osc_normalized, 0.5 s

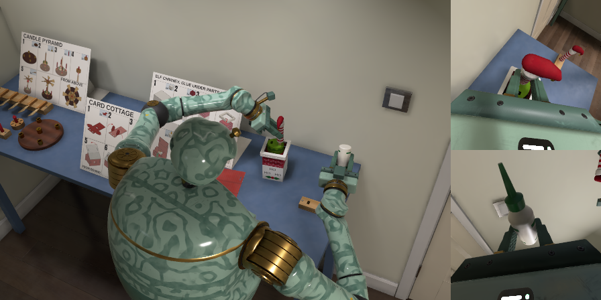R 570 -158 302, 94 33 7, -33 94 0, 37. L 635 122 216, 38 -58 -72, -84 -54 -1, 22. Base. Camera -465 -582 1375, 54 48 -69, 62 -78 -6

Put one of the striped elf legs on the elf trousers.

[0.000, 0.000, 0.000, 0.000, 0.000, 0.000, 0.44, -0.003, -0.001, -0.033, 0.000, 0.000, 0.000, 0.76, 0.000, 0.000, 0.000]
